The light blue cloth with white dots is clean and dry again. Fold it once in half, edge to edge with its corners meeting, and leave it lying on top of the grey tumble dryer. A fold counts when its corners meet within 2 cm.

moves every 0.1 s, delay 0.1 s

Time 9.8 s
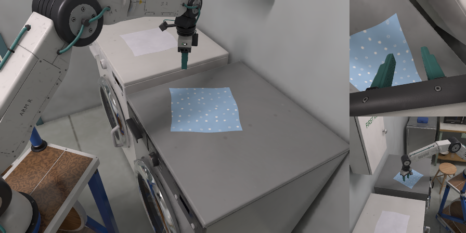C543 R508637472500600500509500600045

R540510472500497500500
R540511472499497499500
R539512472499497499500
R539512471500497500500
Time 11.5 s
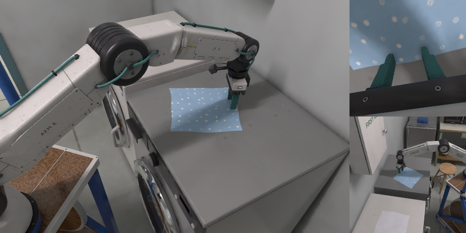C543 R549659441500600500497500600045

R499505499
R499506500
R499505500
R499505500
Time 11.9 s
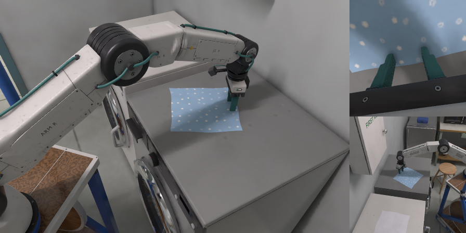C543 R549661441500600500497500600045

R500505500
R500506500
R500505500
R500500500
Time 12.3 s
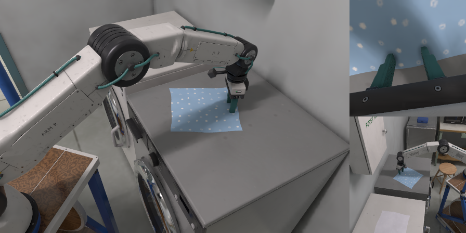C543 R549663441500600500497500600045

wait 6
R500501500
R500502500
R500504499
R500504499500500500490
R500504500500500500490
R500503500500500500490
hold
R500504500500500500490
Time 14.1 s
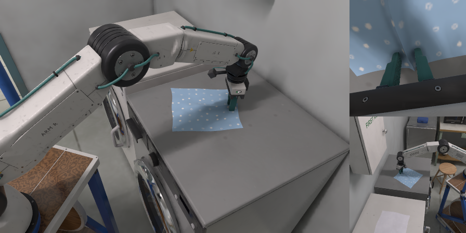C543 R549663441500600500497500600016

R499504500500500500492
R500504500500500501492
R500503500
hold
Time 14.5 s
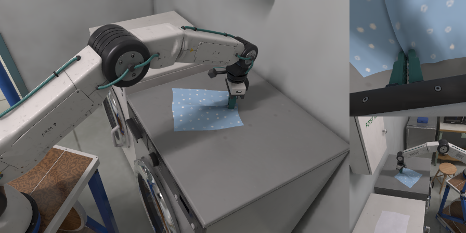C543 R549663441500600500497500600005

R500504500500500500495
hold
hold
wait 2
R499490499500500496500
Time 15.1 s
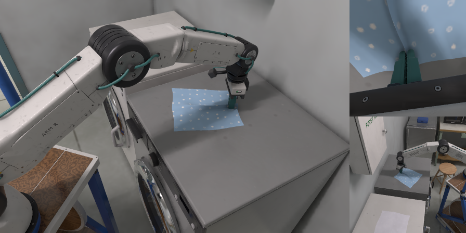C543 R549663441500600500497500600002

R497479498500500491500
R494467497501499487500
R492462495501499485500
R490456492501499483500
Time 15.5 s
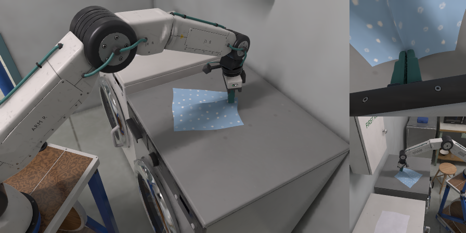C543 R547652440515599501496499600002

R490458490501499483500
R488458488501498484500
R487458486501498484500
R485458484502498485500
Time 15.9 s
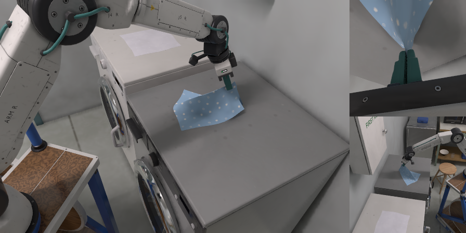C543 R542634435540592504494499600002

R483460482502498485500
R481463480502497486500
R480466477502496488500
R480468474502496489500
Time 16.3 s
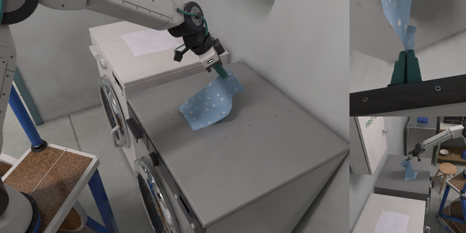C543 R535616427559580509489497599002

R480470471502496489500
R481474468502496490500
R482477465502495491500
R484480462502496492500
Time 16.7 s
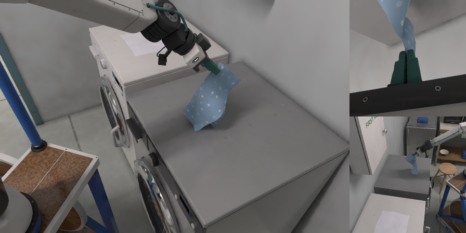C543 R526604413570569516482496598002

R486483461501496493500
R490487465501497495500
R493491473501498497500
R497496486
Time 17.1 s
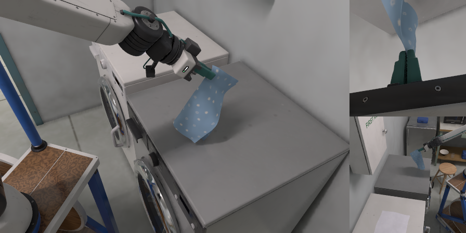C543 R520597397575562522475496597002

R499499496
R500501500500500500500
R500500500
hold
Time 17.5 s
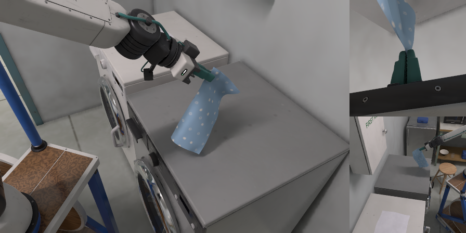C543 R520596395576561522475496597002

hold
hold
hold
hold
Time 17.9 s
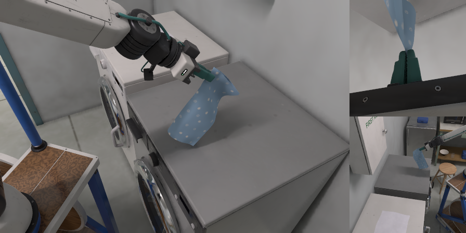C543 R520596395576561522475496597002

hold
hold
hold
hold
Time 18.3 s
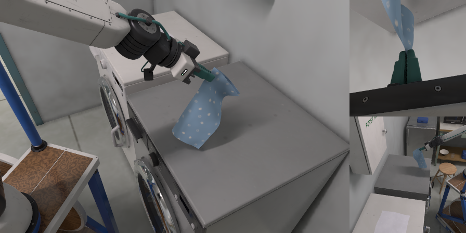C543 R520596395576562522475496597002

hold
hold
hold
hold
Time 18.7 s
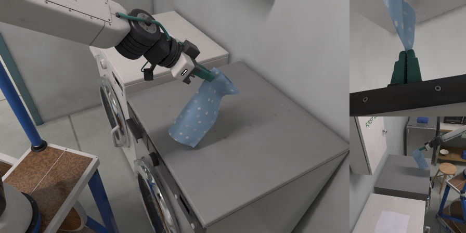C543 R520596395576562522475496597002

hold
hold
hold
hold
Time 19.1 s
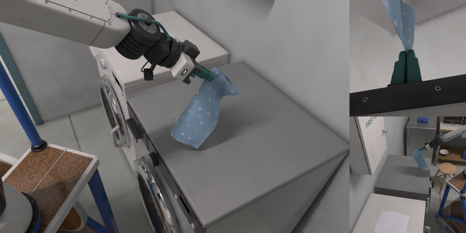C543 R520596395576562522475496597002

hold
hold
hold
hold
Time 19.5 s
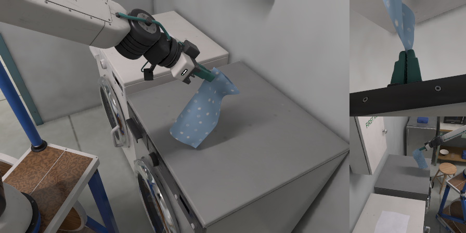C543 R520596395576562522475496597002

hold
R499504511497498499500
R497511523494497497500
R496519532491498495500
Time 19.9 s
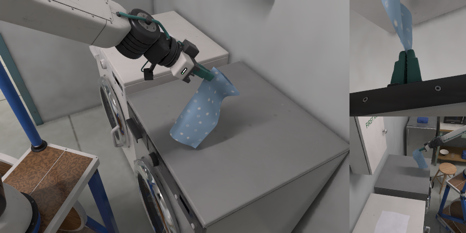C543 R519598399576561522473499596002

R496525537489499494500
R498530537487501493500
R498533534486502492500
R498534532486503492500
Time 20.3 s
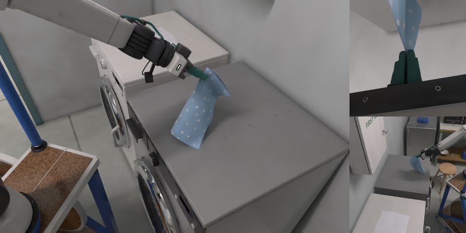C543 R518610414582557511474519595002

R498534531485504492500
R499532530484504493500
R499529529484504495500
R500525527484504497500
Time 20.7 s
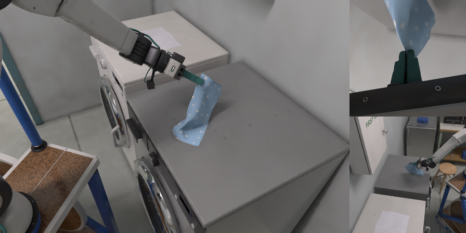C543 R518624428587548493483543588002

R502521526483504498500
R504518525483504498500
R506518525483504499500
R508521529483503500500
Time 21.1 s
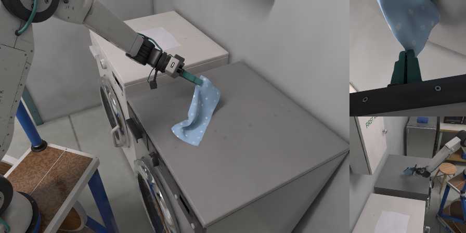C543 R519634439588541476490565575002

R508525533484501503500
R507525533486497507500
R507524531489495510500
R508523530491497513500
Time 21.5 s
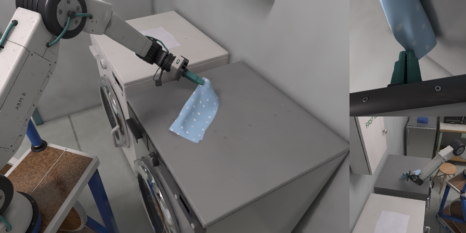C543 R522644453585541467484580558002

R510523529493499515500
R510521526495502516500
R510518522496504517500
R509514518497505517500
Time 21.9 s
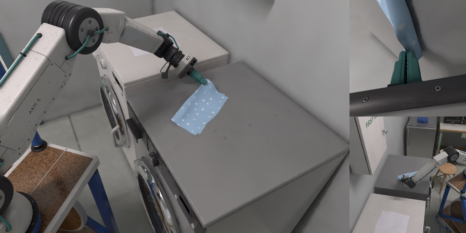C543 R526654466573556461466580550002

R508511514498505516500
R506509510499504513500
R504506506499503510500
R502502503500502506500
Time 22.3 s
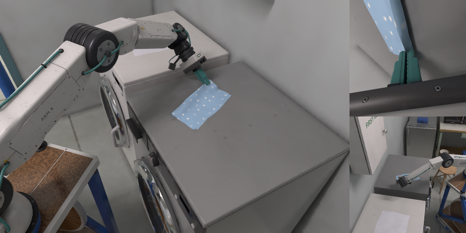C543 R529659471556570455452572551002

hold
R500499500500500500500
R500500500
R501500500500500500518
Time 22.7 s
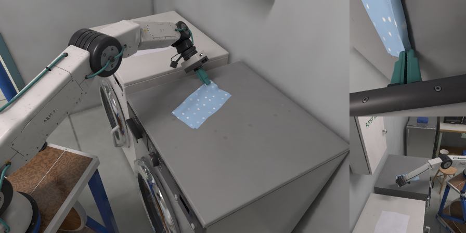C543 R530659472553571454450570551002

R502497498
R502495497
R498492501
R492490507
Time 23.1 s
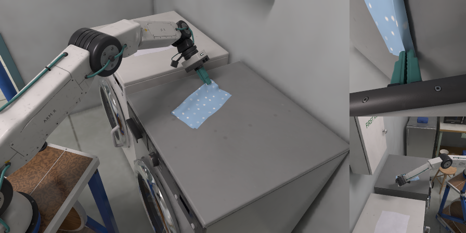C543 R530658471553571454450570551016

R486484512
R483479515
R482472516
R483467514
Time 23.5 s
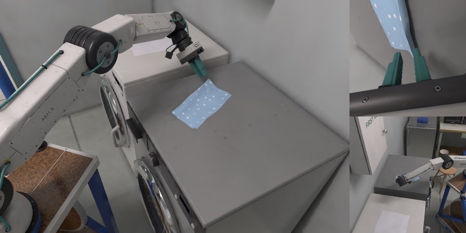C543 R524650477553572454450570551020

R487461510
R492458507
R496457503
R498463501
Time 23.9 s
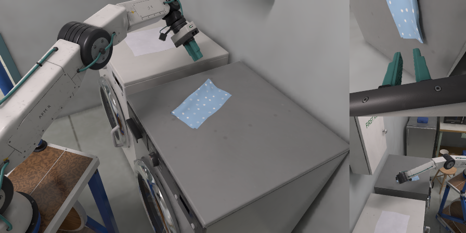C543 R519632481553572454450570551020

R500478499
hold
hold
R500500500
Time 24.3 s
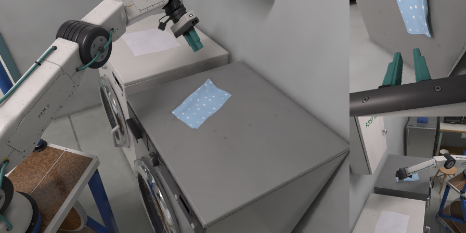C543 R519624481553572454450570551020

hold
hold
hold
R500500500
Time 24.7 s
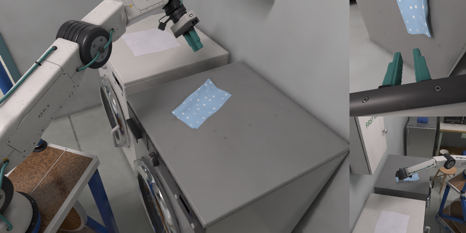C543 R519624481553571454450570551020

hold
hold
hold
hold
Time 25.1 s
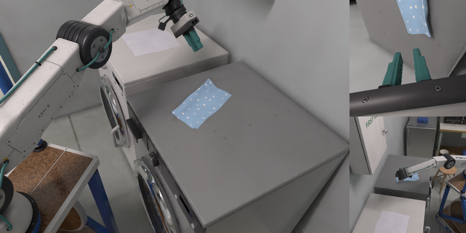C543 R519624481553571454450570551020

done
